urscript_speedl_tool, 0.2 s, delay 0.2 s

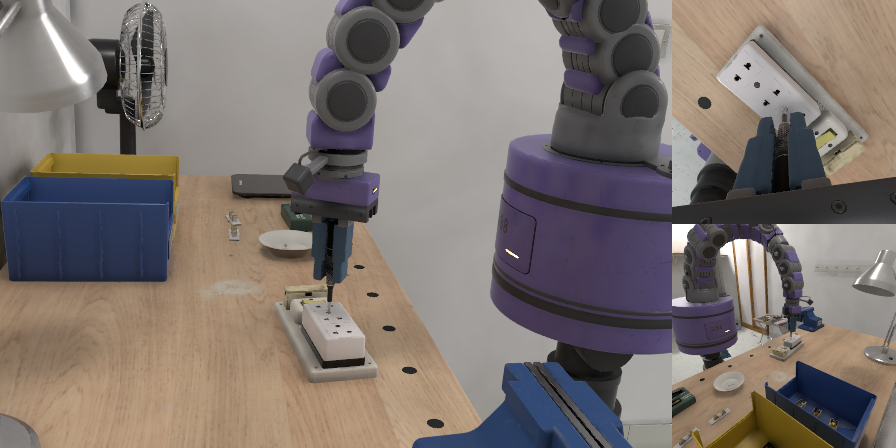R 13 331 884, 0 100 0, -95 0 32, 14. Base. Camera 443, 2 29 96, 100 -6 0

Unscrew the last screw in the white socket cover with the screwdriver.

speedl(in_tool([0.000, -0.006, 0.000, -0.01, -0.01, -2.16]), a=5)
rq_move(244)
set_base([0.000, 0.000, 0.00])
